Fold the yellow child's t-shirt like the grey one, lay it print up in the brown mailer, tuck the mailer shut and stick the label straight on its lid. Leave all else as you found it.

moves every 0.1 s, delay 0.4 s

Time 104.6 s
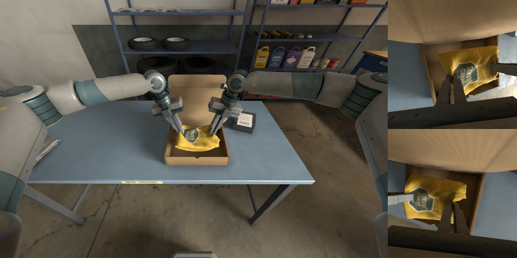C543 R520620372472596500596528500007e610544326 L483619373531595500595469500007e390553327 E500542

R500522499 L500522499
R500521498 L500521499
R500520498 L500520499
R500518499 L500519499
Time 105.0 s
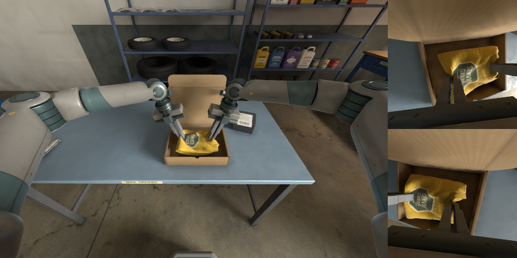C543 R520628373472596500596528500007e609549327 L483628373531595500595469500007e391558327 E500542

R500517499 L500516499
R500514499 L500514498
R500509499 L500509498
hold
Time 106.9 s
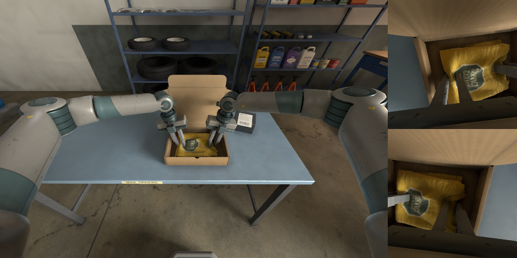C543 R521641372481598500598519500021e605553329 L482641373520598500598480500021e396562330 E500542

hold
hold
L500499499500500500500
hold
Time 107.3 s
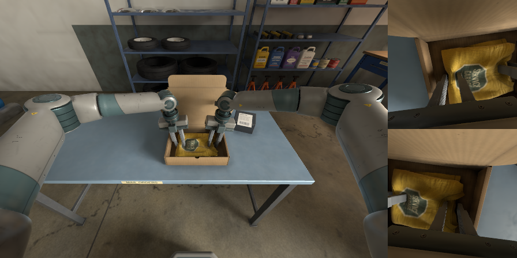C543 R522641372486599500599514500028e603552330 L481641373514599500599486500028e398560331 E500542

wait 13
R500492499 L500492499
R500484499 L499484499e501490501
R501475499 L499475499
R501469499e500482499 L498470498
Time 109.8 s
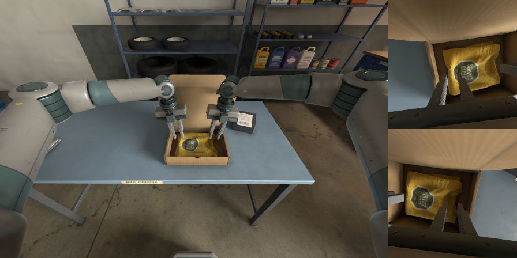C543 R523625373486599500599514500028e604543329 L480625373514599500599486500028e397551330 E500542

hold
R502490498500504499500 L498490498500503501500
R505480497500508498500 L495481497501507502500
R507472496500511497500 L493472496501511503500e501482499
R509469495499512497500 L491469495501512503500
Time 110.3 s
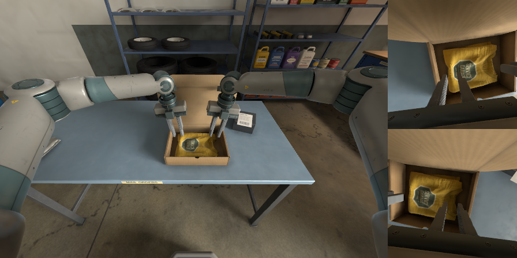C543 R523622373486599500599514500028e604541328 L480622373514599500599486500028e397549330 E500542

R509467496499513497500 L490467496501513504500
R510466497499514496500 L490466497501514504500
R510465498499515496500e496475496 L489465498501516504500
R511464497498516495500 L489465498501516504500
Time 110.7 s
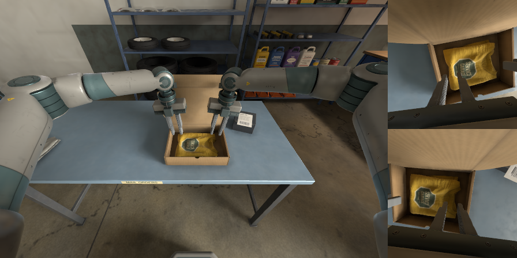C543 R525618372488599501599512493028e605538327 L479618372512599500599488493028e397546330 E500542

R511465498498517495500 L488465498501517505500
R511466498499518495503 L488466498501517505503
R512468498499518496500 L489468499501518505500
R512469498499518496500 L489470499501518504500
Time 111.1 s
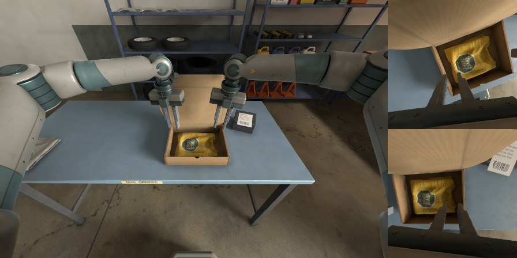C543 R528607371492600501597508477028e605530326 L475607371508600499597492477028e396539329 E500542

R512471500499519497500 L488471501501519503500e501485497
R512472502499520498500 L487472502500520502503e499486496
R513473505500520499500 L487473504500520501500
R514473507500520500500 L487473507500520500500
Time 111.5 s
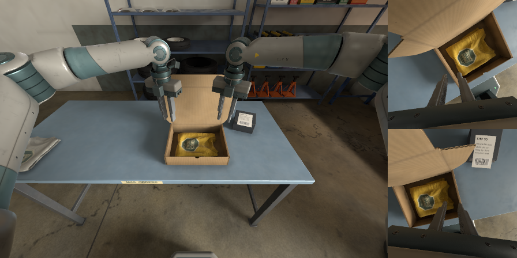C543 R532595371498600501591503458031e605522324 L471595371503600500591497458028e397533328 E500542

R514474510500520500500 L487474510500520500500
R513475512500520500500 L487475512500520500500
R512478513500520500500 L487478514500520500500
R511480515500520500500e492490499 L488480515500520500500
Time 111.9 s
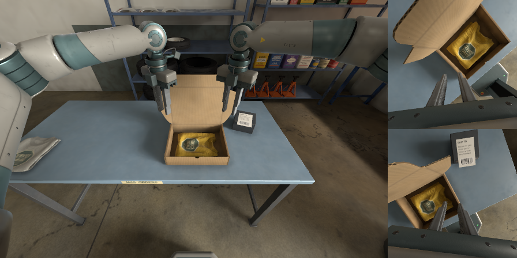C542 R536586372500600500579500439031e605517322 L467586372500600500579500439031e396528326 E500542

R510483516500520500500 L490483516500520500500
R508485517500520500500 L492486517501520500500
R506490517501519499500 L495490517501519500500
R504493518501519499500 L497493518501518501500
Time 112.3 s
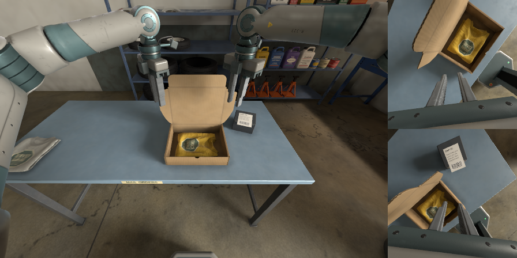C542 R540578376500600500563500422031e605513320 L463578376500600500563499422031e396526326 E500542

R502496518501518499500 L498496518500518501500
R501498519500517500500 L499498519500518500500
R500500520500516500500 L500500520500517500500e518501507
R500500521500516500500 L500501521501516500500
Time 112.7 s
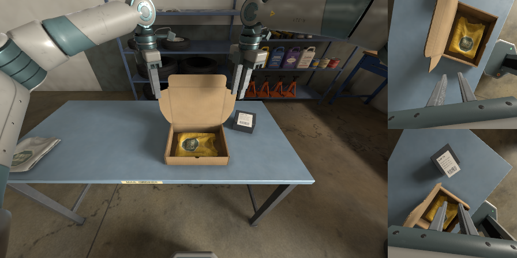C542 R543573382500600499543500410031e602510320 L460573382501600500543500410031e398525326 E500542

R500501522501515500500 L500501522501515500500
R500502522501514500500 L500501521501514500500
R500502521501513500500 L500502521501513500500
R500502519501512500500 L500502519501511500500
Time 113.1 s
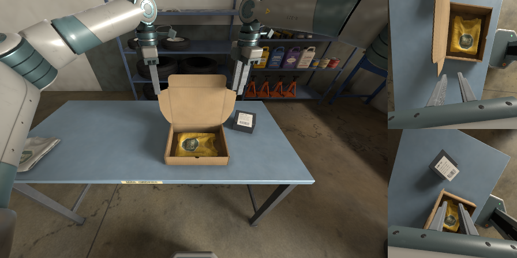C543 R544572389500600499521499402031e596510323 L460573390500600499521499402031e404525329 E500542

R500501512 L500501513500508500500
R500500506500504500500
R500499501
hold
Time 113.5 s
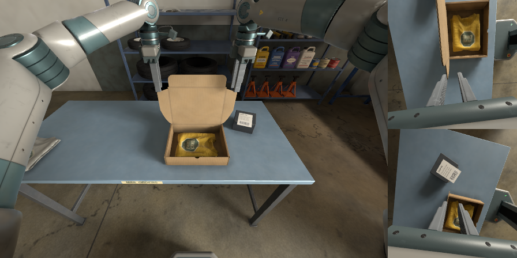C543 R544573396500600500507500400031e591512325 L460573396500600500507500400031e409526331 E500542

hold
hold
hold
R500505498 L500505498
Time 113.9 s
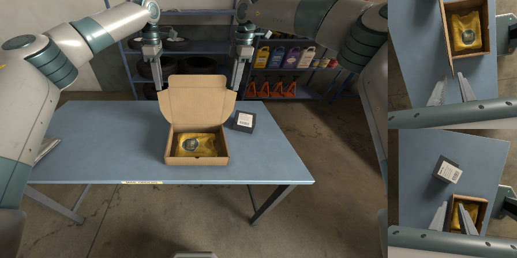C543 R544574400500600499500499400031e588513326 L460574400500600499500499400031e412526332 E500542

R500510498 L500511498
R500517498 L500517498
R500520499 L500520499
R500523499 L500522499
R501523498 L500522499
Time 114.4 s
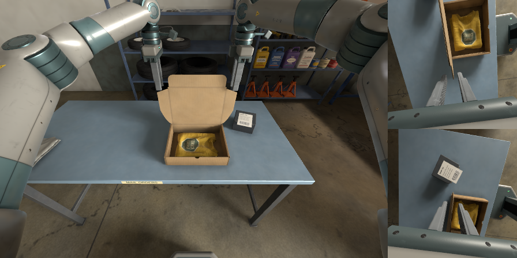C543 R544574400500600500500500400031e588513327 L460574400500600499500499400031e412527332 E500542

R501521498 L500521498e499510502
R500517498 L500517498
R500511498 L500511498501500500500
hold
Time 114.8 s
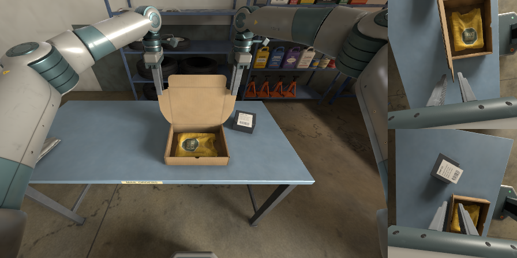C543 R544582400500600499500499400031e590517328 L460582400500600499500499400031e410532332 E500542

hold
R500499499500500500475 L500500498500500500475
hold
L500499499
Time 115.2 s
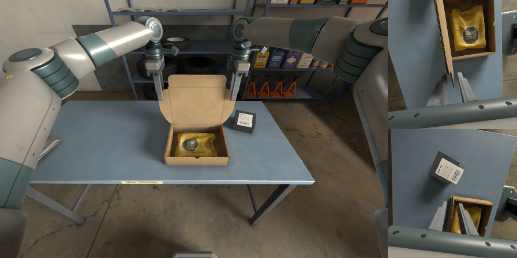C543 R544587400500600499500499400031e591519328 L460587400500600500500500400031e409533332 E500542

hold
hold
R499499498
hold
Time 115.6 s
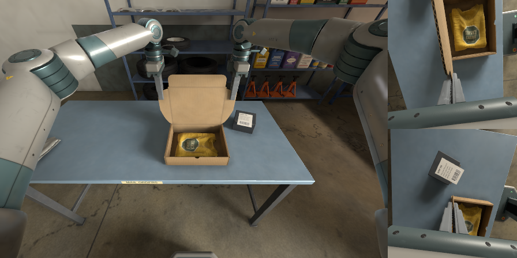C543 R544588400500600499500499400003e591520328 L460588400500600500500500400003e409533332 E500542

hold
R500499497501505500500e496497501 L500499497500495500500
R499499496500509500500 L500499496500491500500
R499499494500513500500 L501499494500487500500
R499499494500515500500 L501499494500485500500
R499499493500517500500 L501499493500483500500
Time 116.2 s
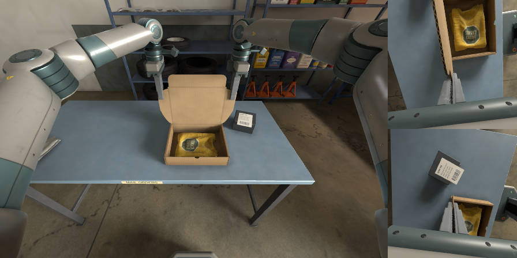C543 R544588400500600500500500400003e591519328 L459588400500600500500500400003e409533332 E500542

R499499493500518500500 L501499493500482500500
R498499492500519500500 L502499492500481500500
R498499492500520500500 L502499492500480500500
R497499492500521500500 L503499492500479500500
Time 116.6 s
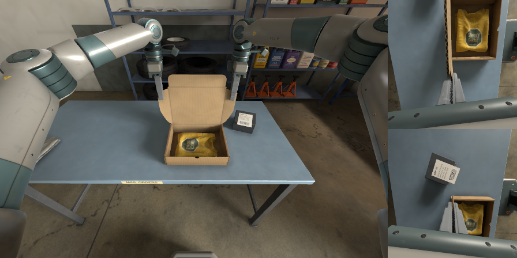C543 R544587398500600500485500401003e592517327 L460588399500600500515500401003e408533332 E500542

R496499492500522500500 L504499492500478500500
R495499493500522500500 L504499492500478500500e501499500
R495499493500523500500 L505499493500477500500e502498500
R494499493500523500500 L506499493500477500500e503497500
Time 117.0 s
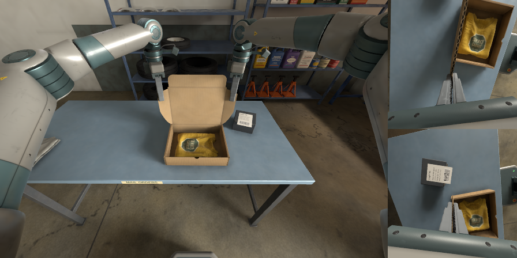C543 R543587396500600500464500407004e593516326 L460588396500600500536500407004e406533331 E500542

R494499493500524500500 L506499493500476500500
R493499493500524500500 L506499493500476500500
R493499494500524500500 L507499494500476500500
R492499494500524500500 L507499494500476500500
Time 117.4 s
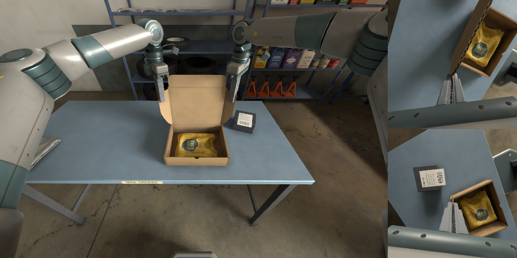C543 R542588394500600500441500419004e593514325 L461588394500600500558500419004e405533331 E500542

R492499495500524500500 L507499495500476500500
R492499495500524500500 L507499495500476499500
R492499496500524500500e490495501 L507499495500476500500
R492499496500523500500e490494501 L508499496500477500500
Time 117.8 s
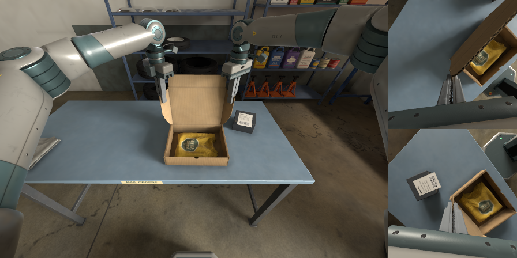C543 R541587392500600500422500438003e593512325 L463588393500600500578500438003e405532331 E500542

R492499496500522500500 L508499496500477500500
R492499497500522500500 L508499497500478500500
R492499497500521500500 L507499497500479500500e507497501
R492499498500520500500 L507499498501480500500
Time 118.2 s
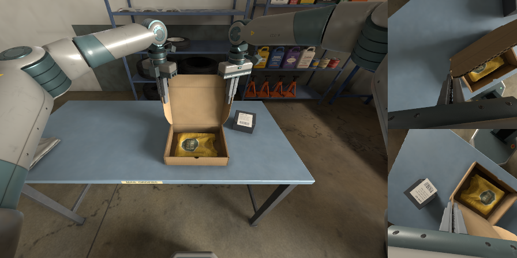C543 R538587391500600500408500462003e591510324 L465588391500600500592500461003e406532331 E500542

R492499498500519500500 L507499498501481500500
R492499499500518500500 L506499499500482500500
R493499499500517500500 L506499499500483500500
R494499499501516500500 L506499499500484500500
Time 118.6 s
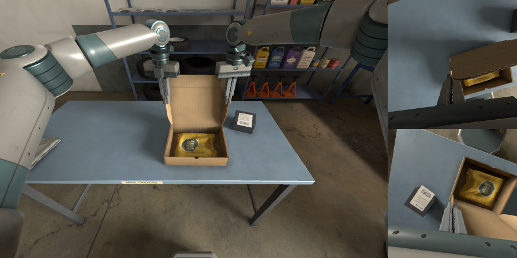C543 R536588390500600500401500486003e589508324 L467588391500600500599500486003e407531331 E500542

R495499499501514500500 L505499499500486500500
R496499499500510500500 L504499499500490500500
hold
L501499499
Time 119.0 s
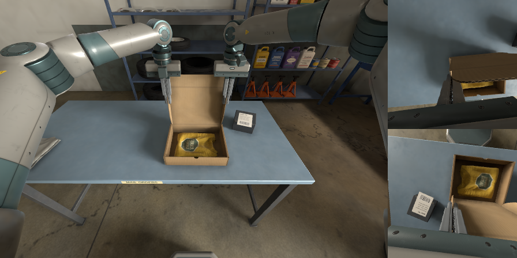C543 R534588390500600499400500507003e587507324 L469588391500600500600500506003e408530331 E500542

hold
hold
R499499499501499500540 L500499499500501500540
R499499499501499500540 L500499499500501500540
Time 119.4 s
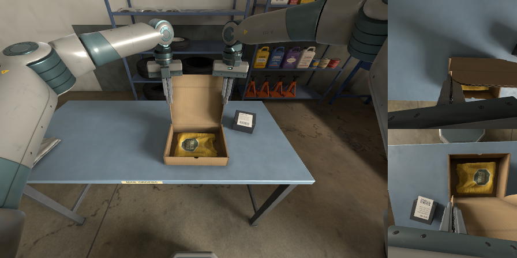C543 R533588390500600500402500518003e586506324 L470588391500600500598500518003e409530332 E500542

R499499499500500500540 L500499499500500500540
R499498499500500500532 L500499498500500500536
hold
hold
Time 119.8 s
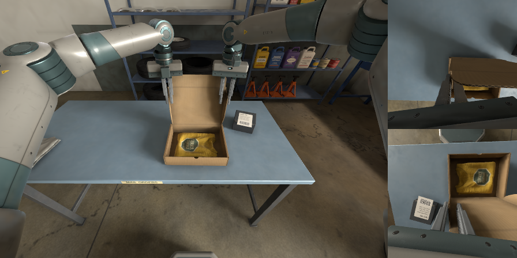C543 R533588390500600500402500518039e586506324 L470588391500600500598500517024e410530332 E500542

R500499499
hold
hold
R500484497 L500487498
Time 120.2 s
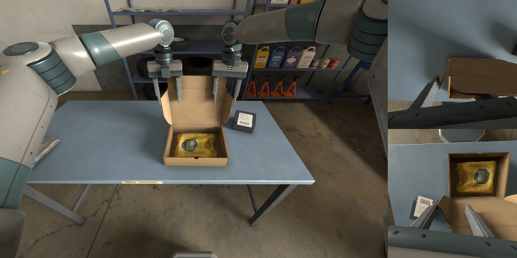C543 R533587391500600500402500518075e586506324 L470588391500600500599500517075e410530332 E500542

R500468496500500500495 L500475497500500500496
R500457495 L500465495e507481497
R500458494500500501487 L500462494501500500494
R501468494500497502500 L500464494500498499500
R502479495500492503485e504496496 L501467495500496497488
R507488495501488505500e512500497 L500471496499493494500
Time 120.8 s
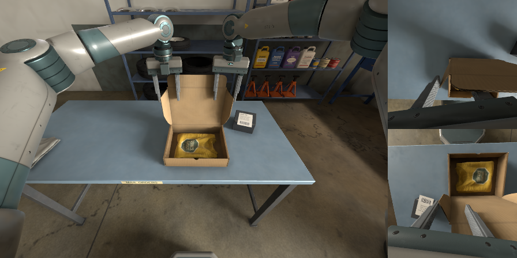C543 R533582390500600500402500517070e586504323 L470583390500600500599500517071e410528331 E500542

R512492495501485506484 L498473495499490492488
R517494495501483507500 L496474495498488490500
R519496494501482507489 L496475494498487490489
R519497496502481507500 L496478496498486489500
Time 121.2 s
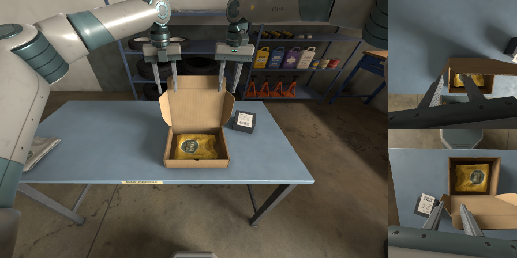C543 R534571389497600500401497510046e587500320 L471571389503600500598497521053e410521329 E500542

R518498497503481507496 L498482496498486489500
R517499499504480507500 L499485498497485490500
R517501499505480507497 L501487498496484491500
R516502500505479507500 L502488499495483492500
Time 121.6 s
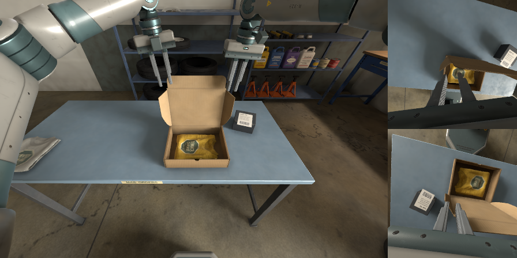C543 R539570388490599500401490493019e595501318 L469563388513599499594488533030e406520328 E500542

R517503501505479507497 L503488499494483492500e498499499
R516503502505479508500 L504489500494483492500
R515505502506479508500 L504490501494484492500
R513506502506479508500 L504491501494483492500
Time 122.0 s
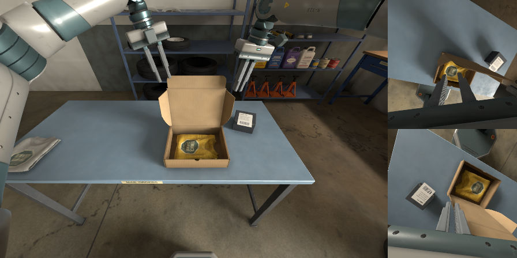C543 R544570387482598502406483469012e605505316 L469558387524597499584479550030e401520326 E500542

R511507502506479507493 L504492502494483492500
R508507502506479507500 L504493502494483492500
R505507502506479507500e507517503 L503494503494483492500
R503507502507480507500 L503495503494484492500
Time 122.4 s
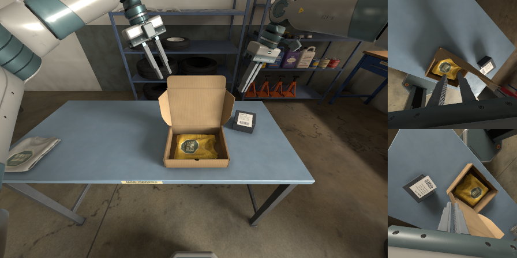C543 R550572388472596502419478446007e613511315 L471555388533594498571476566030e400519325 E500542

R500508503508481507500 L504496503493484492500
R498509503509482507500 L504497503492485492500
R498512504510482506500 L503498504492485493500
R498513505510482506500 L503499504492486493500
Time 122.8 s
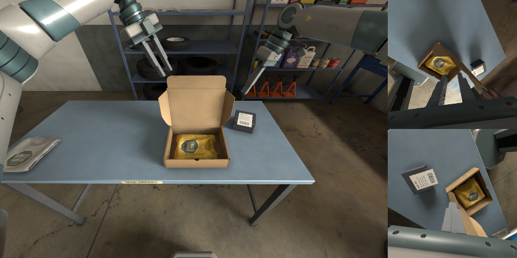C543 R552574390464593501436476427000e617518314 L472553389542591499554476581030e397521324 E500542

R497514505510483506500 L503500505492486493500
R497514506509484506500 L503500506491487493500
R496516506509484506500 L503500507491487494500
R496516506509485506500 L504501507492488494500
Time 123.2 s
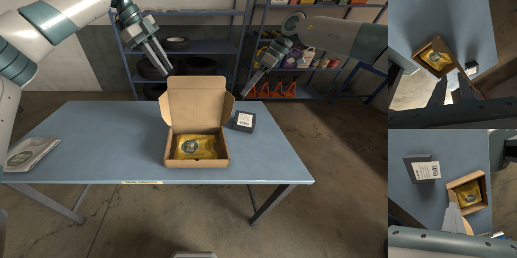C543 R552578391457590502455480413000e621524314 L473553391550587499537480591030e395523324 E500542

R497516505508485505500 L503502507493488494500e501504502
R497515505508486505500 L503502507493489494500e501504501
R496515505507487505500 L502502507494489495500e502505503
R495514505507488504500 L502502506494490495500
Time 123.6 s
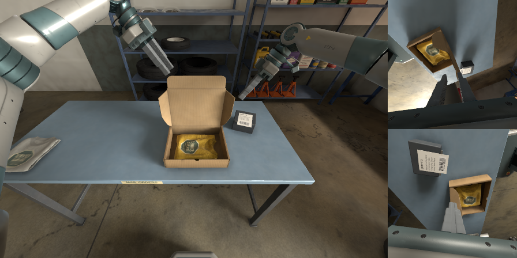C543 R551583394450587502474488404000e622530315 L474553393557582499521487597030e395525325 E500542

R496514504506489504500 L502503506495491496500
R497509503 L501502504496494497500
hold
R499500499501499500500
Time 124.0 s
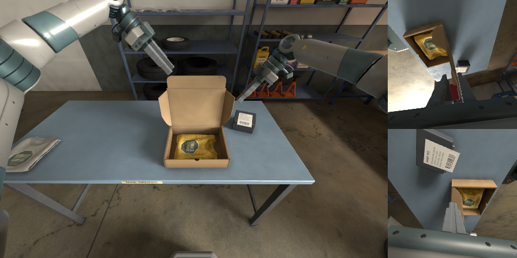C543 R550590396445583501493496400000e622538317 L476554396562578500506495600030e394527325 E500542

hold
hold
R500499499
hold
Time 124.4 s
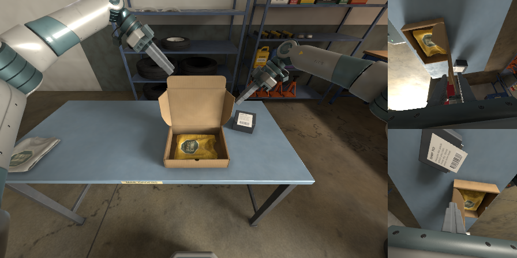C543 R549592397443582500499499400000e622541318 L476555398564577501501499600030e394528325 E500542

R501499498500500500510 L500499498
R507501492500500500507 L503499498
R515503484500500500506 L506499498500500499500
R520506478 L509499498499500498500
R520508474500499500503 L511499497499499498500
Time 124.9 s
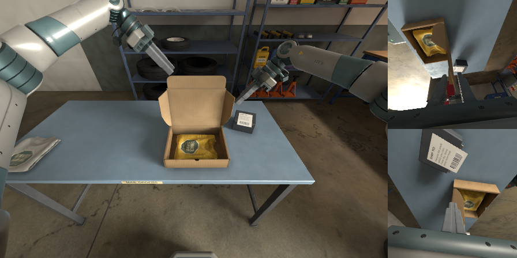C543 R549592397443582500499500400000e622541318 L476555398564577501501499600030e394528325 E500542

R515510472e521504482 L512499497499499497500
R508512470 L512499498
R499514468 L512500498499500497500
R492516466500500500505 L512500498499500497500
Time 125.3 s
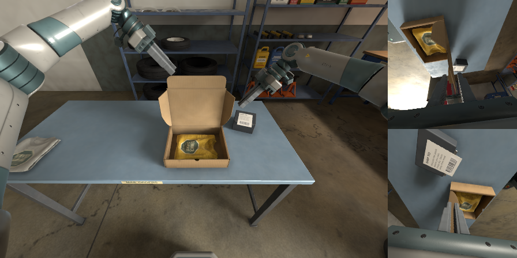C543 R554594392443582500499500400011e626541314 L478555398565576500501499600030e394528326 E500542

R484518465 L512501498499499497500
R479520465 L512502498499499498500
R474521464 L511503498
R471521464500500500504e505505495 L511504498500500499500
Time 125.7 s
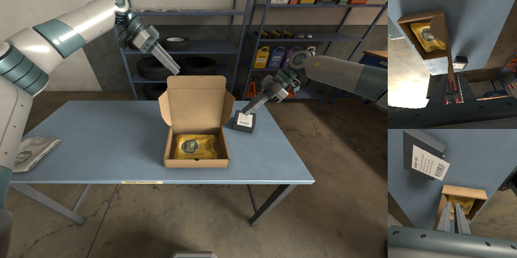C543 R556598383443582500500500400016e634543307 L482555397567574500500500600030e396529327 E500542

R469520463e503504497 L511505499
R470519463e502503498 L511506498
R471516460e502504498 L510507498
R472514458500499501500e502504498 L510508498
